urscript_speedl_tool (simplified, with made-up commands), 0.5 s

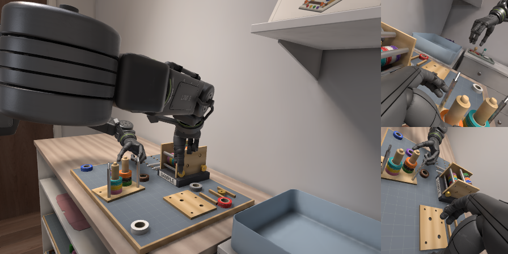R -14 211 592, 0 100 0, -8 0 100, 53, tips 12 6 105, 20 72 105, 6 72 105, -8 34 55, -18 33 50. L -200 296 837, -18 43 -88, -98 3 21, 53, tips 12 -6 104, 20 -72 105, 6 -72 105, -8 -34 55, -18 -33 50. Base. Camera 401, 1 20 98, 100 -6 0

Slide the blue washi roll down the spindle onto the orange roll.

right: speedl(in_tool([0.000, 0.000, 0.000, 0.00, 0.00, 0.00]), a=5)
right: rq_move(86)
right: set_thumb([0.000, 0.000, 0.000])
right: set_index([0.000, 0.000, 0.000])
right: set_middle([0.000, 0.000, 0.000])
right: set_ring([0.000, 0.000, 0.000])
right: set_little([0.000, 0.000, 0.000])
left: speedl(in_tool([0.013, 0.111, -0.048, -0.07, -0.51, 0.06]), a=5)
left: rq_move(87)
left: set_thumb([0.000, 0.000, 0.000])
left: set_index([0.000, 0.000, 0.000])
left: set_middle([0.000, 0.000, 0.000])
left: set_ring([0.000, 0.000, 0.000])
left: set_little([0.000, 0.000, 0.000])
set_base([0.000, 0.000, 0.000])
